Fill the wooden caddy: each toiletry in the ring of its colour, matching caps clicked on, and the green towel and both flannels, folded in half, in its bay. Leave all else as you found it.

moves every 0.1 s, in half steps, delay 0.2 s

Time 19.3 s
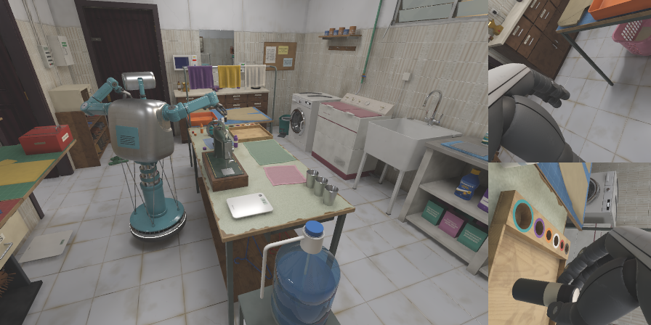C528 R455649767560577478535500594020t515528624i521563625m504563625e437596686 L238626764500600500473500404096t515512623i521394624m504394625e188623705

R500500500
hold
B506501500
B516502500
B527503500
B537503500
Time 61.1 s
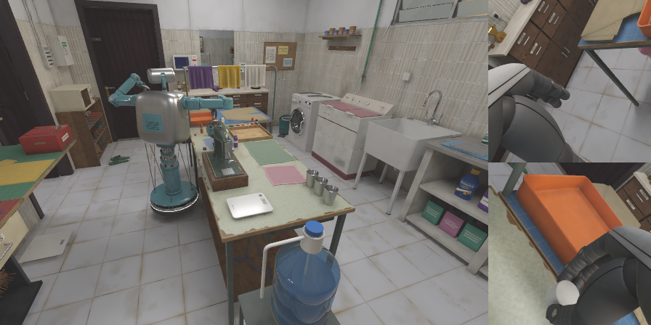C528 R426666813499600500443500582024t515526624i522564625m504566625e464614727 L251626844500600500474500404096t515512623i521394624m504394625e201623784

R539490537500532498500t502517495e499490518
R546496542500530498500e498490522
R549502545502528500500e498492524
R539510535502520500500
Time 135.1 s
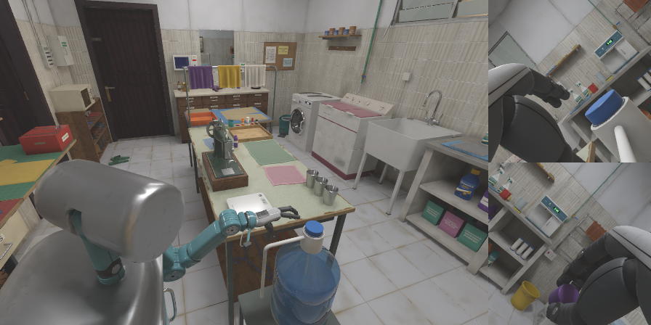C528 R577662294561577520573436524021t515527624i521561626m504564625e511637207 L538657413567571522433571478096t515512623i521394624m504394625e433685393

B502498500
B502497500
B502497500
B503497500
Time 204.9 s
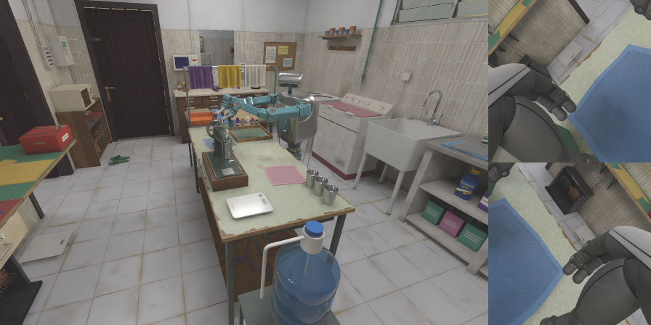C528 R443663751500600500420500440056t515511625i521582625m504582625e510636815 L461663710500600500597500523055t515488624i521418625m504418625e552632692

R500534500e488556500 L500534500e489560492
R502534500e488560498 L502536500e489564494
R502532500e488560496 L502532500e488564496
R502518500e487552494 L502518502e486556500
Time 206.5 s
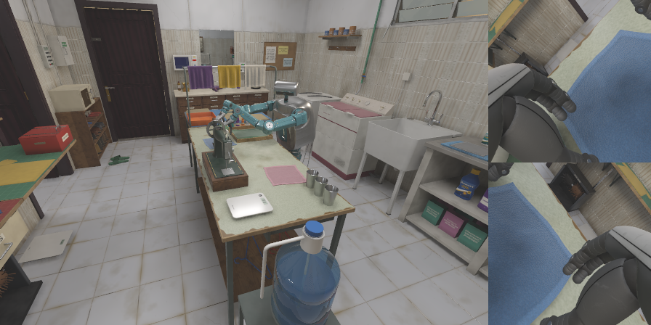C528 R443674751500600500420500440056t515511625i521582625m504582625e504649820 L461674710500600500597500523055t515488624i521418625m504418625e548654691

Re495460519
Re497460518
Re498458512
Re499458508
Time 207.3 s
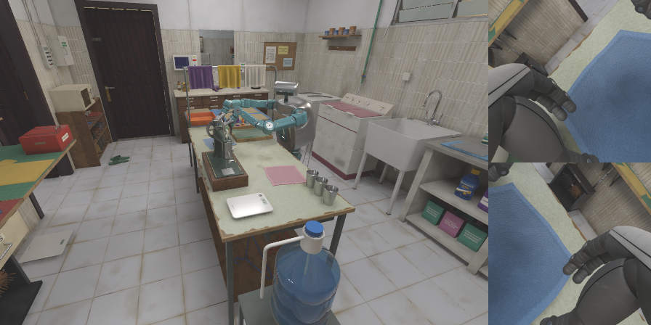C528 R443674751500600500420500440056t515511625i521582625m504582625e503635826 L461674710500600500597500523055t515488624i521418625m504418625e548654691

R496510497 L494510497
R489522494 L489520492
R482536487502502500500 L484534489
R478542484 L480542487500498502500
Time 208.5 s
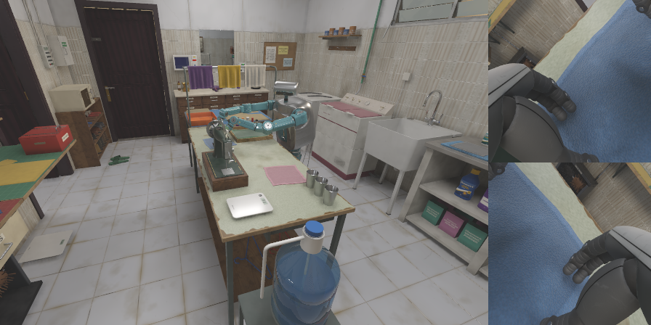C528 R434693744501600500418501443056t515511625i521582625m504582625e506644809 L452693704500600500597500525055t515488624i521418625m504418625e547656697

R500500500
hold
R500500498500500502500
R498506498499500504500 L500508498
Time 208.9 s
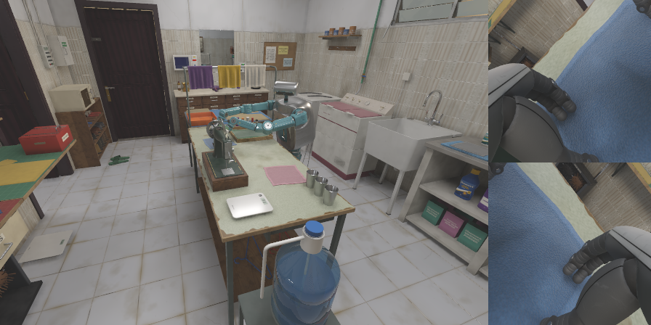C528 R434694744501600500418501443056t515511625i521582625m504582625e506644807 L452693704500600500597501525055t515488624i521418625m504418625e547656697

R498512500497500504500 L500514498500500502500
R498514500 L498516500
R500512500500500502500 L500512502
R500510500 L500510500
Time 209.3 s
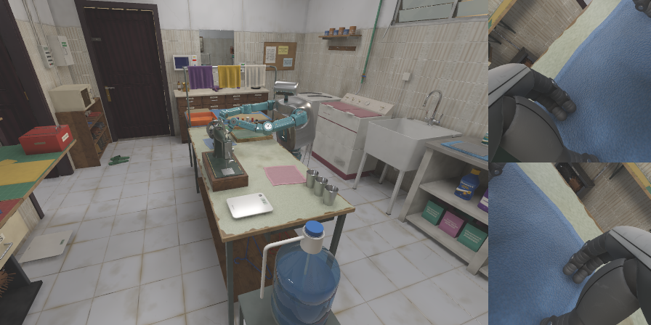C528 R433695744498600499418498443056t515511625i521582625m504582625e506645808 L452695703499600499597501525055t515488624i521418625m504418625e547657697

L500512500
hold
R498510500t500500499 Lt501500500
hold
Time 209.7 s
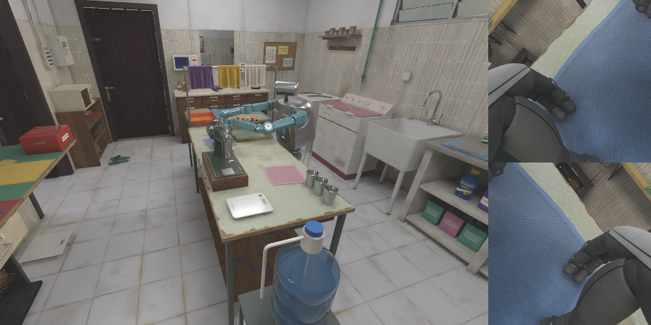C528 R434696744498600499418498443055t515512625i521582625m504582625e506646808 L452696703498600499597502525055t514488624i521418625m504418625e547658697

L500510500
Li500501500
Rm501500500 Lt502501500
hold
Rt501501501
Rt501504501i500497500m500497500 Lt501497500i500503500m500503500
Rt500506501i500495500m500495500 Lt501495500i500505500m500505500
Rt500505500i500495500 Li500505500m500505500
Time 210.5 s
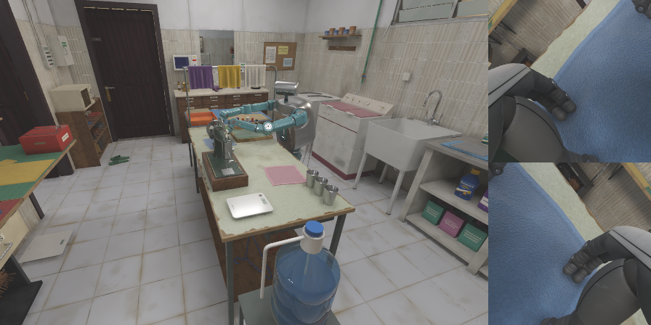C528 R433696743498600499418498443056t515511624i521582625m505582625e506646808 L452696703498600499597502525055t515488624i521418625m504418625e547658697

Rt500505500i500495500m500495500 Lt501495500i500505500m500505500
R498508500i500495500m500495500 Lt500495500i500505500m500505500
Rt500505500i500495500 Li500505500m500505500
R498508502t501505500i500495500m500496500 Li500505500m500505500
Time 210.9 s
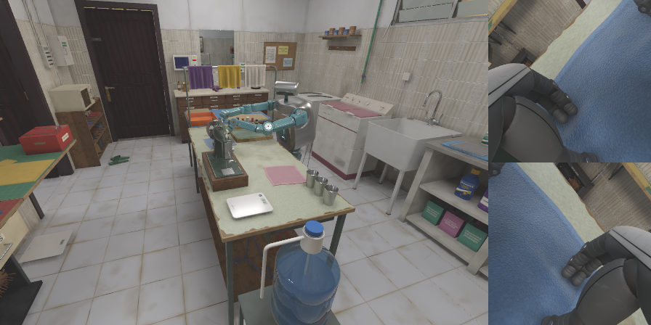C528 R434696743498600499418498443047t514514624i521576625m505575625e506646808 L452696703498600499597502525046t515485624i521424625m504424625e547658697

Rt501505500i500495500m500496500 Lt501495500i500505500m500505500
Rt501505500i500495500m500496500 Li500505500m500505500
Rt501505500i500495500m500496500 Lt501495500i500505500m500505500
Rt500506500i500495500m500496500 Lt500495500i500505500m500505500
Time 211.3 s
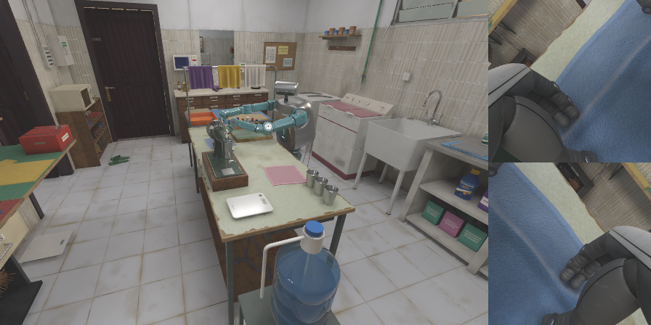C528 R434696744498600499418498443040t515516624i521571625m505571625e506646809 L452696703498600499597502525039t515483624i521429625m504429625e547658697

Rt500506500i500494500m500496500 Lt500495500i500505500m500505500
Rt500506500i500494500m500496500 Lt500495500i500506500m500505500
Rt500506500i500494500m500496501 Lt501495500i500506500m500505500
Rt501507500i500494500m499496501 Lt501494500i500506500m500505500
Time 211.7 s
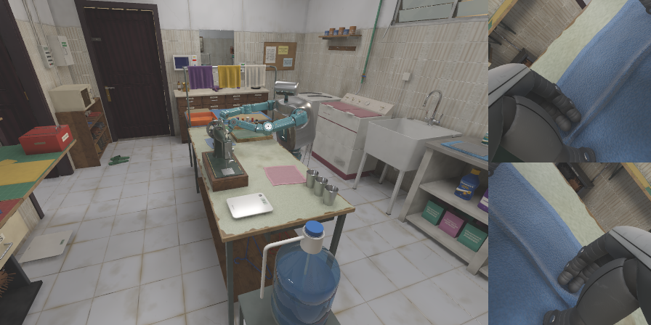C528 R434696744498600499418498443031t515520625i521565626m505566625e506646809 L452696704498600499597502525030t515480624i521434626m504435625e547658697

Rt501507500i500493500m499495500 Lt501494500i500506500m500505500
Rt501507499i500493499m500494499 Lt500494500i500507500m500505500
Rt500507499i499492499m500494499 Lt500494500i500507500m500505500
Rt500507500i499492499m500495500 Lt500494500i500508499m500505500
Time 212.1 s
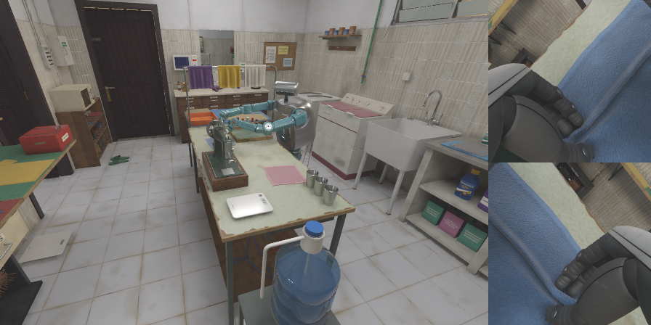C528 R434696743498600499418497443020t515525625i522559626m504561626e506646809 L452696704498600499597502525020t515476625i521440626m505441626e547658697

Rm500496500 Lt500493500i500508499m500506500
Rt500505500i500493499m500495500 Lt500493500i500508499m500506500
Rt500507499i500493498m500495500 Lt500493499i499507498m500506499
Rt500503499m500495500 Lt500497499m499506499
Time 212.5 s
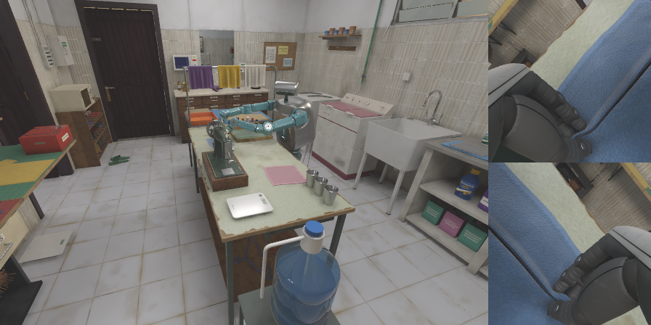C528 R434696743498600499418497443010t515530625i521553626m504556625e506646809 L452695704498600499597502525008t515470625i522447626m505447626e547658697

Ri500497499m500494499 Lt501486496i498508497m500504498
Rm500494499 L501510496t502475492i498515494m500506496
Rt500510498i499495498m500497498 L501510496t504467486i498520490m501509494
Rt502521494i498488495m501495497 Lt504468487
Rt503531489i497481492m501492495 Lt504468487
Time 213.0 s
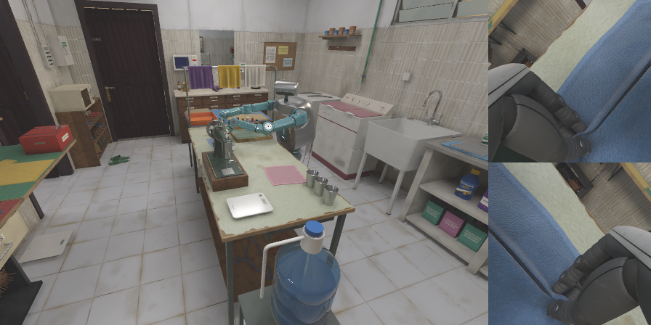C528 R434695743498600499418497443007t515529625i522552626m504551626e506646809 L452695704498600499597502525003t515469625i521451625m504450625e547658697

Rt503532487i497480491m501491495
Rt503531487i497480490m501490495 Li498520490
Rt503532487i497480490m501490495 Lm501510495
Rm500490495
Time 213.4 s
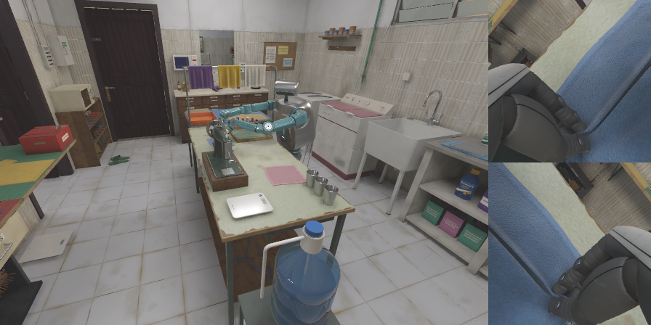C528 R434695743498600499418497443002t515532625i522549625m504550625e506646809 L452696704498600500597502525001t515467625i521451625m504450625e547658697

L498512498
Lt503468487
hold
hold
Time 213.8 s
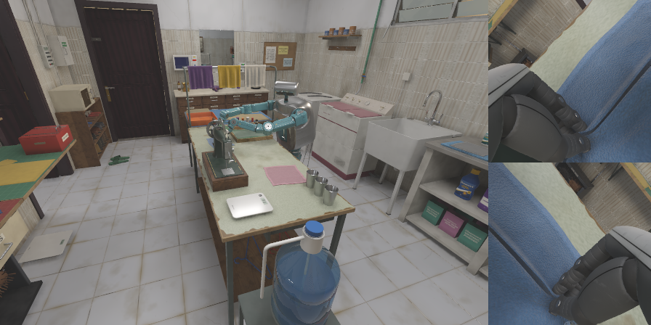C528 R434695743498600499418497443002t515533625i521550625m505549625e506646809 L452696704498600499597502525001t515467625i521451625m504451625e547658697

L501510496
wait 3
R495508503 L500512498
hold
hold
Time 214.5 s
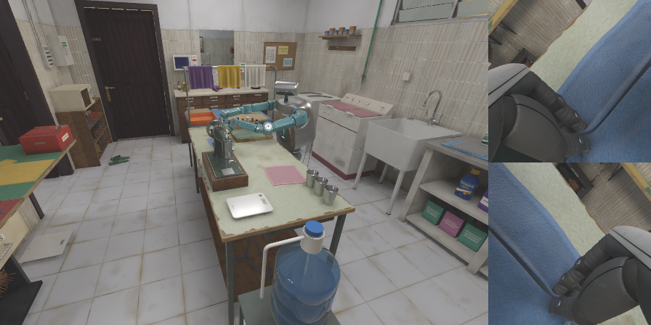C528 R434695743498600499418497443002t515533625i521550625m504549625e506646809 L452696704498600499597502525001t515467625i521451625m504451625e547658697

R497510504
hold
hold
hold
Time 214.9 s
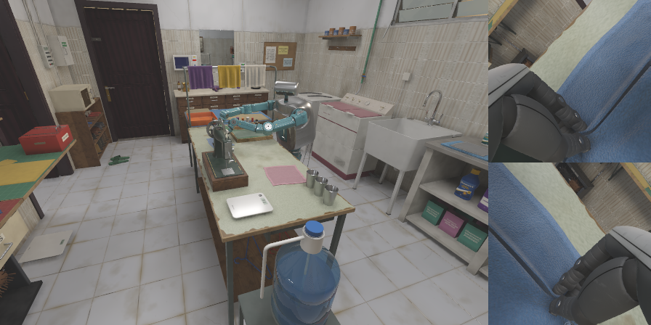C528 R434695743498600499418497443001t515533625i521550625m504549625e506646809 L452696704498600499597502525001t515467625i521451625m504451625e547658697

hold
Rt503528489i498484492m500494497 L498510498t503473489i498516492m500506496
Rt502509496i500503499m500510500 Lt501491496i500497499m499491500
Rt500487500i500524501m500524502 Lt500513500i500476502m500476501
Rt500478500i499529500m500527501 L501510496t500522500i500473501m500473501
Rt500475500i498528499m500523500 Lt500525500i499474499m501477500
Rt500479499i498523497m500521498 Lt500521499i499476497m501480498
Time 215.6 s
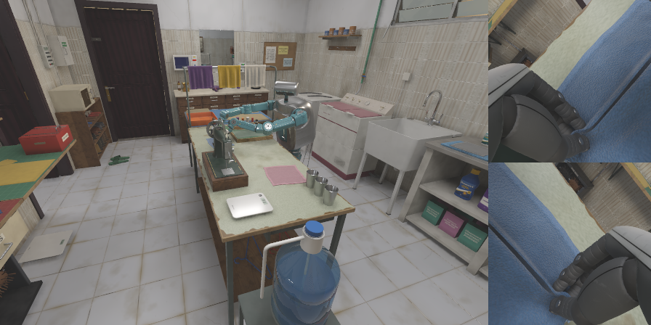C528 R434696743498600499418497443009t515533624i522556626m504558625e506646809 L452696704498600499597502525009t515467624i521444626m504442625e547658697

Rt500485498i498515497m500516498 Lt500515498i500482496m501485498
Rt500489499i500507499 Lm500489499
Rt500498500i501498501m500504500 Lt500503500i500497500m500495500
Rt500515501i501488502m500494501 Lt500487501i500511502m499506501
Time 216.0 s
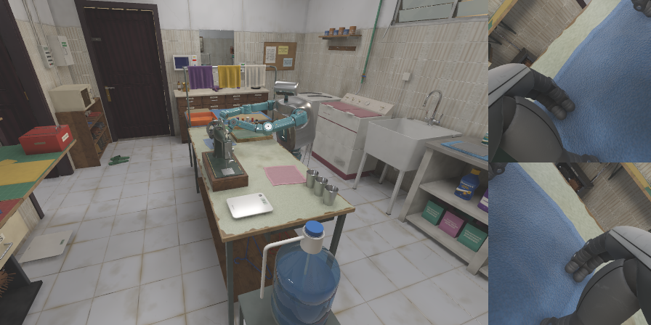C528 R433696744498600499418498443063t515509623i520588624m504587624e506646809 L452696703498600499597502525062t515490624i520413624m505414624e547658697

Rt501527498i500481500m500489500 Lt501475499i500520502m500511501
Rt502533495i500479499m500487500 Lt502467495i500524499m500514499
Ri500485498m500489499 Li500517498m500510499
R498506500t501510498m500491500 Lt501488497i500510498m500509499
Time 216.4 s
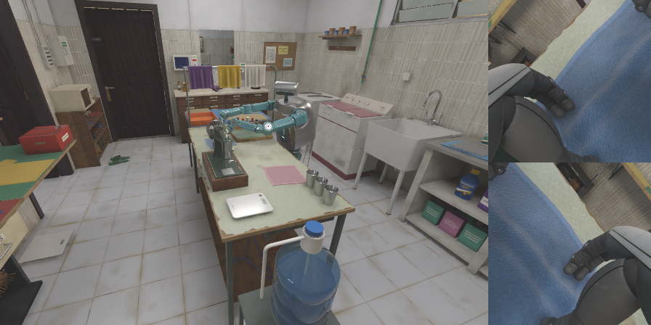C528 R434696744498600499418498443050t515517624i521579625m504585624e506646809 L452696703499600499597501525052t515484624i521419625m504416625e547658697

R500506502t499499502i500497500 Lt500501501i500504500m500505501
R500506502t499494503i500500501 Lt499506503i500501501
Rt499494503m500498501 Lt499507503i500499501
R500508502t499495502m500498501 Lt499506503i500499501m500501501
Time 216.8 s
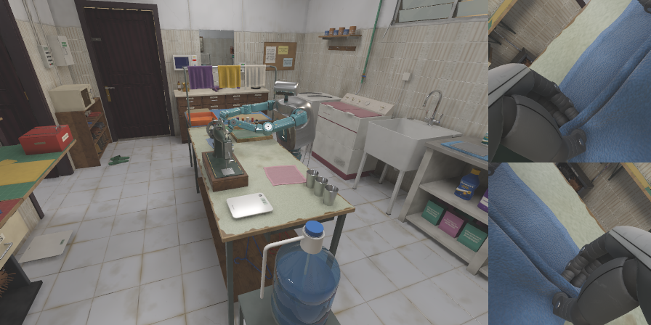C528 R433696743498600499418497443016t517538620i521566623m504572624e506646809 L452696703498600499597502525015t517461620i521434623m505428623e547658697

Rt499495502 Lt499505502
Ri500501501 Li500499501m500501501
Lm500502501
Rt500496501 Lt500503501
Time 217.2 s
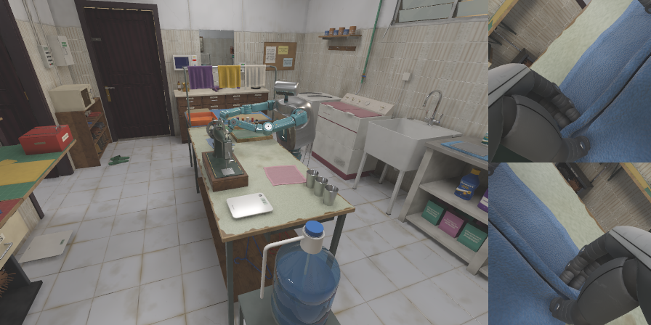C528 R433696743497600499418497443020t516533623i521566625m504570625e506646809 L452696703498600499597502525022t515469623i521433625m505431625e547658697

Rm500499500
hold
R500508502t500496501
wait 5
Rt500502500i500497500m500498500 Lt500496499i500504499m500503499
Rt501512497i500491498m500495499 Lt501487496i500510497m500506498
Rt502521492i500485495m500491498 L500510500t502478492i499516495m500509497
Rt502523491i499484495m500491498 Lt502478491i499515495m500508497
R498506502m500493498 Lt502484493
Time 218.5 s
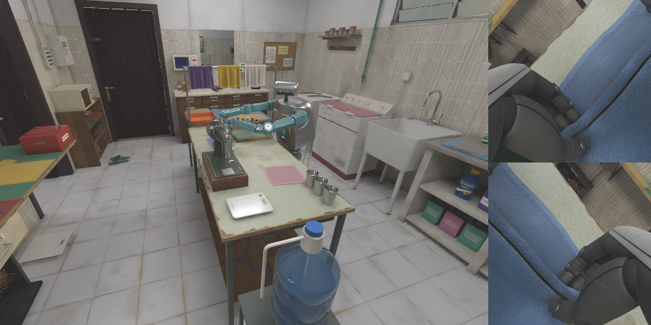C528 R434696743497600499418497443016t516534623i521564625m504568624e506646809 L452696703498600499597502525015t516466623i521437624m505434624e547658697

Ri499487496m500495499 Lt502484493i500512496m500504499
Rt502517493i500486495m500495499 L500508498i500513496m500505499
Rt502518492i500485495m500495499 Lt502483493
Rt502519492m500494499 Li499514496m500505499
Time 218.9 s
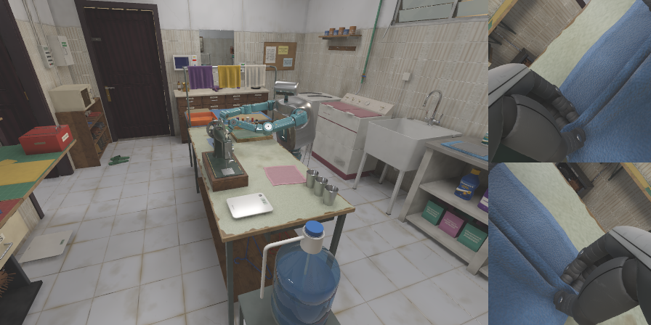C528 R434696743498600499418497443004t516541621i521560624m504560623e506646809 L452696703498600499597502525004t516459621i521441623m504439623e547658697

R500508502i499484494m500494498 L500510500t502482492i499514495m500506498
Rt502520491 Lt502481492i499515494
Ri498483494m501494498 L502510498m500506498
Rt502520491
Lt502480491i500516494
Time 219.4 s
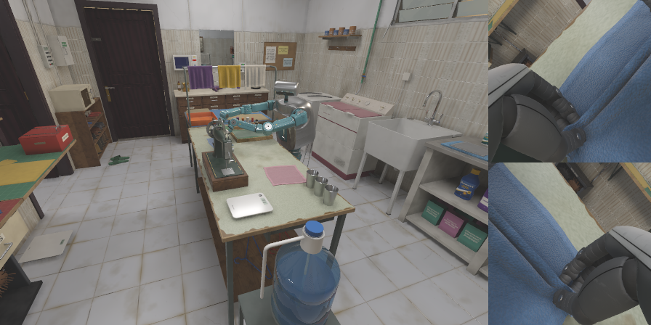C528 R434696743497600499418497443003t517542622i522560624m504559624e506646809 L452696704498600499597502525003t516459622i520441624m504441623e547658697

Rt502521490m500494497
Rt503522490i500482493 Lm500506498
Lm500507498
R497504504 L500506498
R500496502502502498500 L502496498500498498500
R500480502503502496500 L502482498t502479491i500517494
R502464502 L502464498
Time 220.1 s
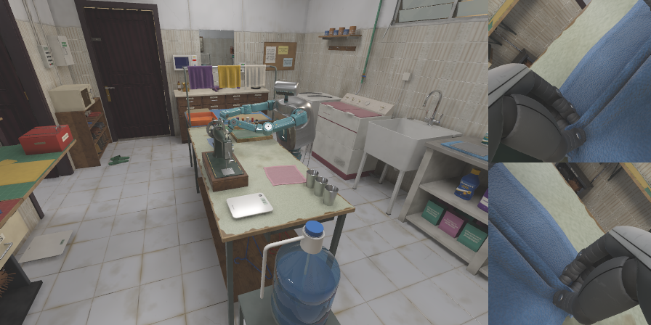C528 R434696743497600499418497443002t516542622i521559625m504558624e506646809 L452696704498600499597502525002t516459622i520441624m504441624e547658697

R502454502m500493498 L504452499500500498500m501507497
R501452504500500498500 L504452501t502478490i499518493m501507497
R502452502m500493497 L502454500
R502454502502500498500t502523490i499482493 L502454500
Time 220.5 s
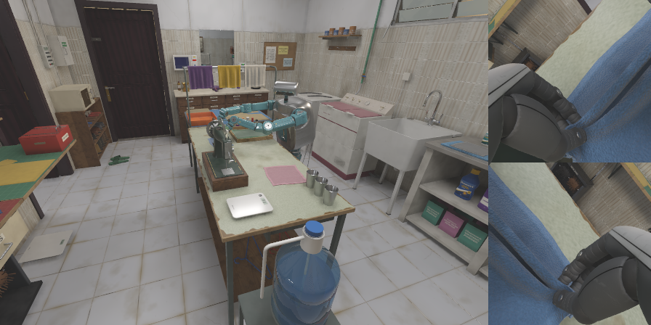C528 R434689744499600500417499444002t516542622i521559625m504558624e505643809 L452689703499600500597501525002t517459622i521441625m504442624e547655696

R502454502 L504452501500500498500t502477489m501507497
R502454502 L504452501
R502454502t502524489i498481492m501493497 L502454500
R502454502 L502454502m500507497
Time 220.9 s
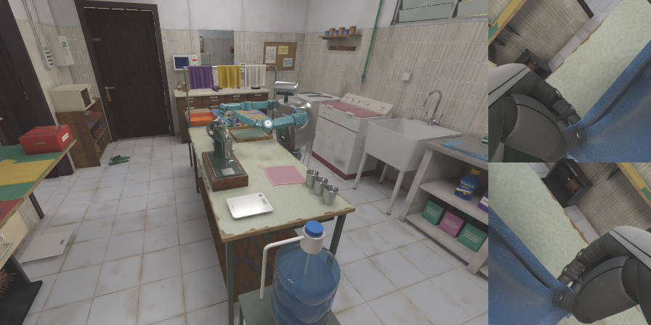C528 R434679744500600500417500444001t517542623i522559625m504557624e506638808 L453679704500600500597500525001t516459623i519442625m504443624e546650696

R502454502 L502454502
R504452503i498480492 L502454502
R502460502 L502460502500500498500e500462502
R502472500 L502474502e500470498
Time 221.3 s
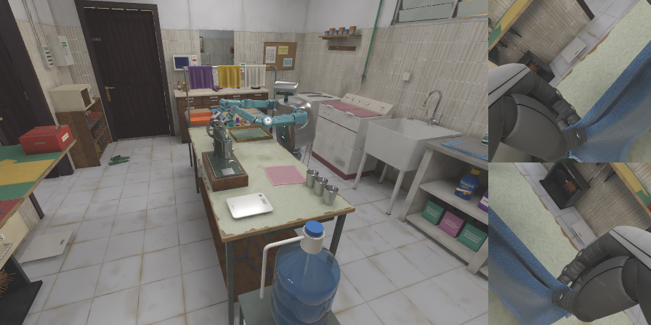C528 R435668745500600500417500444001t517542623i522559626m504557624e506631807 L453668704500600500597500525001t516459623i519442625m504443624e545642698

R500486500m500493497 L500486498
L500496500
hold
hold
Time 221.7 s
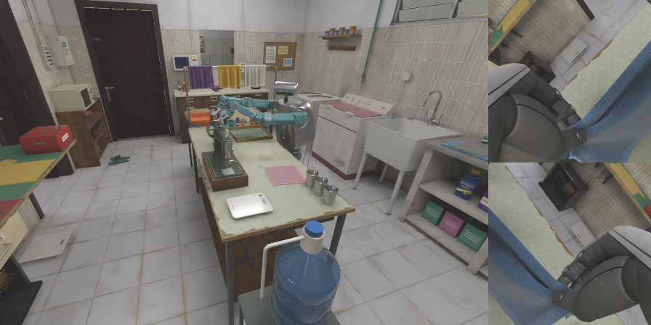C528 R435662745500600500417501444001t516542623i521559626m504556624e507629806 L454663704501600500597499525001t516459623i519442625m504443624e544638698

hold
hold
L500500498
hold
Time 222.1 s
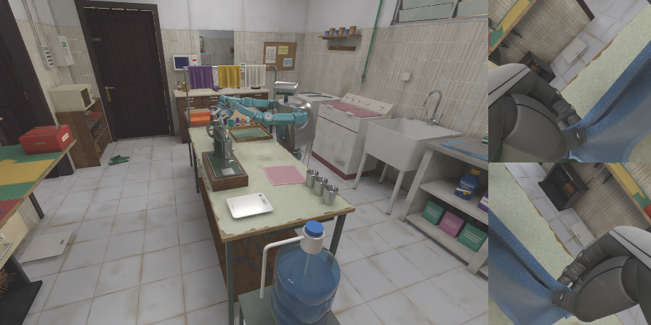C528 R435662745500600501417501444001t516542623i521559626m504556624e507629806 L454663705501600500597499525001t516459623i519442625m504443624e544638698

hold
hold
hold
hold
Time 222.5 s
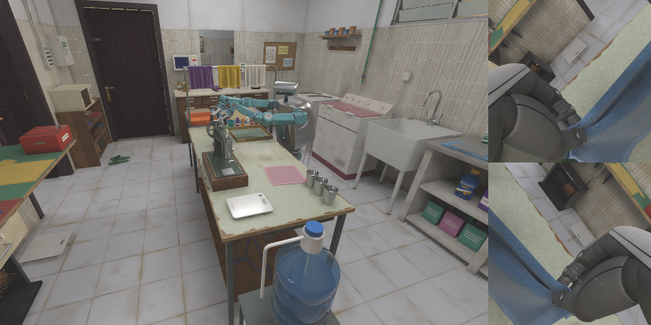C528 R435662745500600500417501444001t516542623i521559626m504556624e507629806 L454662705501600500597499525001t516459623i519442625m504443624e544638698

hold
hold
hold
L500500500
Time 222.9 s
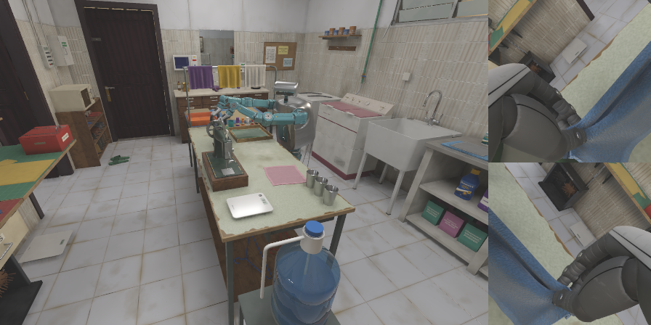C528 R435662745500600500417501444001t516542623i521559626m504556624e507629806 L454662705501600500597499525001t516459623i519442625m504443624e544638698

hold
hold
hold
hold
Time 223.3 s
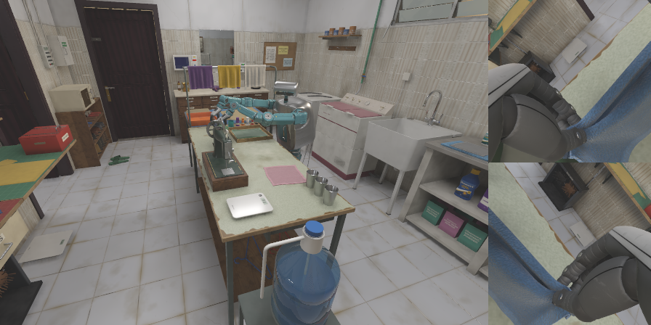C528 R435662745500600500417501444001t516542623i521559626m504556624e507629806 L454663705501600500597499525001t516459623i519442625m504443624e544638698

hold
hold
hold
R504498511 L505498509
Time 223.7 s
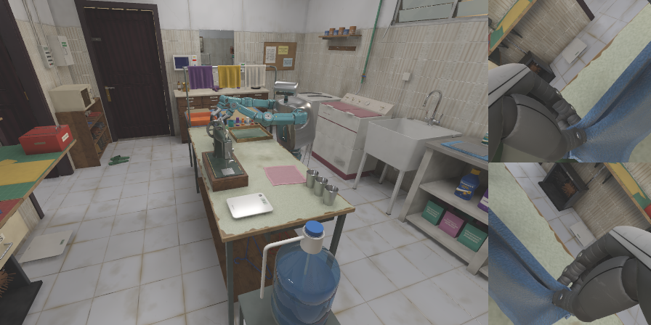C528 R435662745500600501417501444001t516542623i521559626m504556624e507629806 L454662705501600500597499525001t516459623i519442625m504443624e544638698

R512498524500502500500 L509498520500502500500
R520498538500504500500e480500572 L515498533500504500500
R525496547500504498500 L518496541500504500500
R530496550500504498500 L521496544500504500500
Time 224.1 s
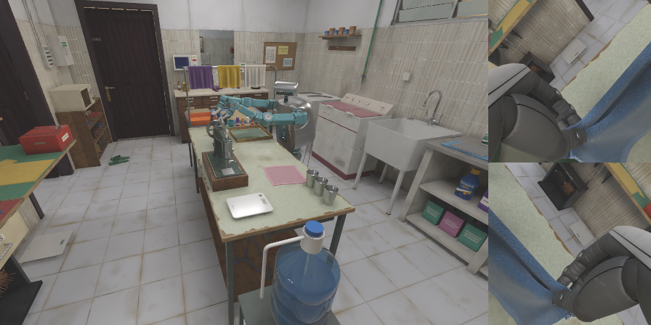C528 R436662747500600501417500444001t516542623i521559626m504556624e505630811 L455662707501600500597499525001t516459623i519442625m504443624e545639697

R530498550500506500500 L523498546500506500500
R532500550500506500500t502525488 L525500545500506498500
R534500550500504498500 L527498545500504498500
R535498548500504498500 L527500545500504500500i501518492
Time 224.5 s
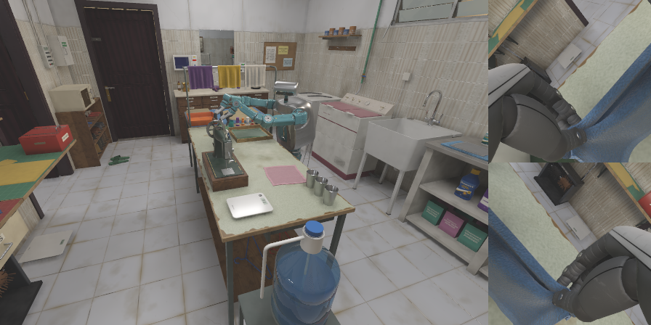C528 R442661757500600501415500447001t516542623i521559626m504556624e503630828 L459661716500600500598500521001t516459623i519442625m504443624e545643697

R535500546500504498500 L527502543500506500500
R537502545500506498500 L530500539
R537502545e511498555 L530502541500506498500m500507497
R537504545500504498500 L530504541t500476489e503502494
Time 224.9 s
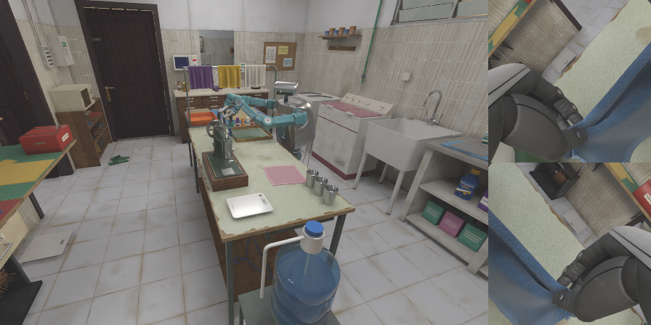C528 R449661767500600501413500450001t516542623i521559626m504556624e504631841 L465661725500600500598500518001t518459623i523442625m504443624e545646697

R540506541500504498500 L532504540502504500500e502496486
R543508537 L537506534500504500500e505496483
R543508533500502500500 L540508531e505496483
R542516529 L540516527e507500479
